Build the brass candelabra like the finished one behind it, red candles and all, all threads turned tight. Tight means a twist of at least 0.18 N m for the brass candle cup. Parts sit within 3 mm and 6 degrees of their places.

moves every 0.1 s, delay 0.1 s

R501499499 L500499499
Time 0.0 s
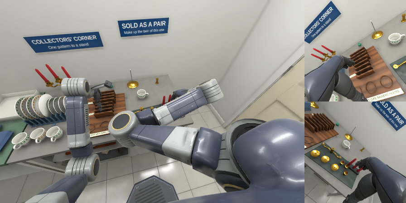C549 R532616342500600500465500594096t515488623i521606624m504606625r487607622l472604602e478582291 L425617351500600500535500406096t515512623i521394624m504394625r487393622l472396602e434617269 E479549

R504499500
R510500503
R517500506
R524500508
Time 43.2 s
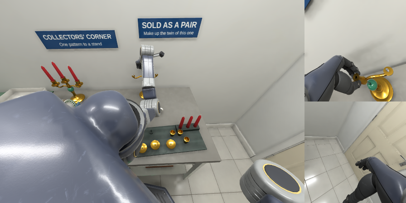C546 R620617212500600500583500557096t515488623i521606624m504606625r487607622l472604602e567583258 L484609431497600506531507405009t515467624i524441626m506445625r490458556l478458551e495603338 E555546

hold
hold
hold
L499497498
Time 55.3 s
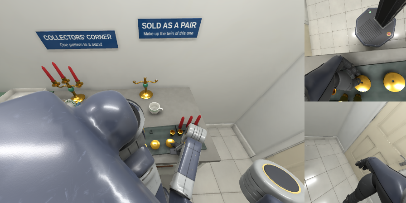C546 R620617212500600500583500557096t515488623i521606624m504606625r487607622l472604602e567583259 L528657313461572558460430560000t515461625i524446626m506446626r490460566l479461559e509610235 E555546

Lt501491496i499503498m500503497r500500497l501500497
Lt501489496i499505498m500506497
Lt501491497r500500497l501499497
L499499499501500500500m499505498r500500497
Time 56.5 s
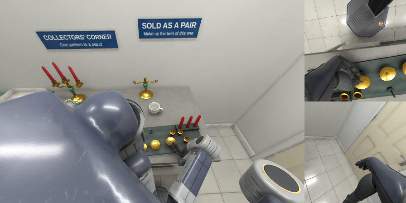C546 R620617212500600500583500556096t515488623i521606624m504606625r487607622l472604602e567583259 L528652313452550572472413541000t515460624i524447625m506447625r490459558l478459552e501612232 E555546

L499500500500500500500
Lr499498499
L497499501
L489497506500501500500e498500499
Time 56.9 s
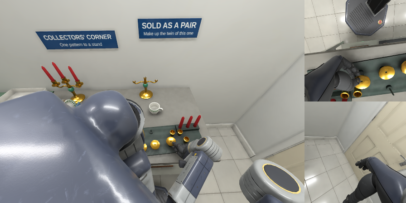C546 R620617212500600500583500557096t515488623i521606624m504606625r487607622l472604602e567583259 L528652313452548573473412540000t515460624i524447625m506447625r490457556l478458551e500612232 E555546

L478495512500503500500e494503500
L467491519501505500500e489507502
L459488525501506500500
L456486529501506500500e497504504
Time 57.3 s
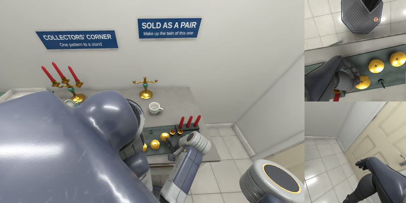C546 R620617212500600500582500557096t515488623i521606624m504606625r487607622l472604602e567583259 L518648320456548576475412541000t515460624i524447625m506447625r490457556l478458550e497613232 E555546

L456486530501506500500e507501504
L457485531501506501500e508507512
L458484532501506501500e506516524
L460483533501506500500e502524535
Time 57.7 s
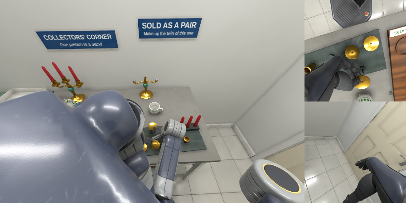C546 R620617212500600500583500556096t515488623i521606624m504606625r487607622l472604602e567583259 L500642334463547580480412542000t515460624i524447625m506447625r490457556l478458550e498616235 E555546

L462481535501506500500e493530548
L465480536501506500500e484532559
L468480536501506500500e470530565
L477484528501504500500e461523556
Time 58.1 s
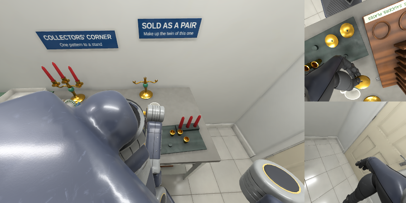C546 R620617212500600500582500557096t515488623i521606624m504606625r487607622l472604602e567583259 L484634350470546584483411542000t515460624i524447625m506447625r490457556l478458550e496628255 E555546

L486488520502503500500e450514544
L490492514501502500500e433506540
L490493510500502500500
L489493511
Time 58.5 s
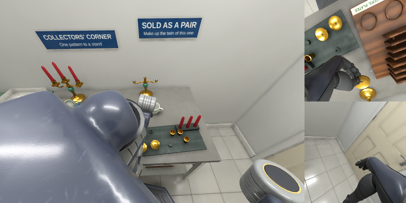C546 R620617212500600500583500557096t515488623i521606624m504606625r487607622l472604602e567583259 L478629358474545586485411542000t515460624i524447625m506447625r490457556l478458550e473635277 E555546

L491491515500502500500
L488488526500504500500
L483483539501505500500
L483483548501504499500e458471547
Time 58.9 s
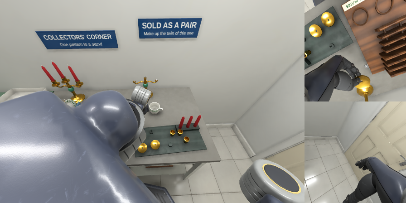C546 R620617212500600500583500557096t515488623i521606624m504606625r487607622l472604602e567583259 L474625368477545586487411543000t515460624i524447625m506447625r490457556l478458550e455631292 E555546

L487485551501504499500e457463544
L490488551501503500500e462460539
L492491551501503500500e477466535
L495494552e493474532
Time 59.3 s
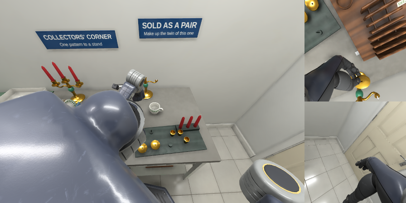C546 R621617212500600500582500557096t515488623i521606624m504606625r487607622l472604602e567583258 L469619391481544588489410543000t515460624i524447625m506447625r490457556l478458550e438616311 E555546

L498497552501502500500e503478531
L501499551e507480530
L501501549e510481528
L502502538501501500500e510485522
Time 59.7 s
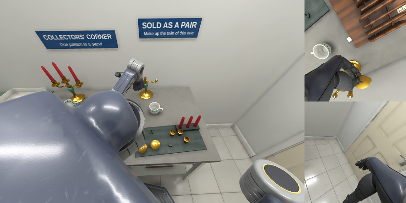C546 R620617212500600500582500557096t515488623i521606624m504606625r487607622l472604602e567583258 L468618414483544588489410543000t515460624i524447625m506447625r490457556l478458550e437605325 E555546

L501502525m500503499e508490515
L500501512e506496508
hold
L500500498
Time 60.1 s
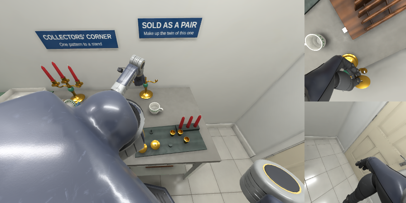C546 R620617212500600500582500557096t515488623i521606624m504606625r487607622l472604602e567583258 L469618424484544588489410543000t515460624i524447625m506447625r490457556l478458550e441600332 E555546

hold
hold
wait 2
L501499498t501489496m500504498
hold
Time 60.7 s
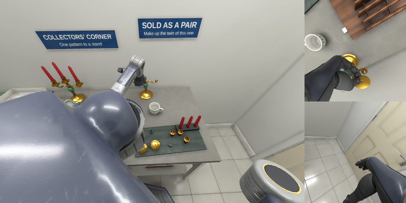C546 R620617212500600500583500556096t515488623i521606624m504606625r487607622l472604602e567583258 L469619424484544589489410542000t515460624i524447625m506447625r490457556l478458550e441600332 E555546

hold
hold
L494501497500500499500
L489504496501500499500
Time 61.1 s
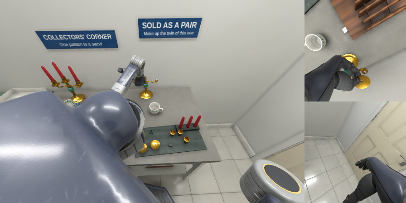C546 R620617212500600500583500557096t515488623i521606624m504606625r487607622l472604602e567583258 L469619424484544589489410542000t516460624i524447625m507447625r490457556l478458550e441600332 E555546

L488505496501500499500
L491506496501500499500
L495507497
L498508498
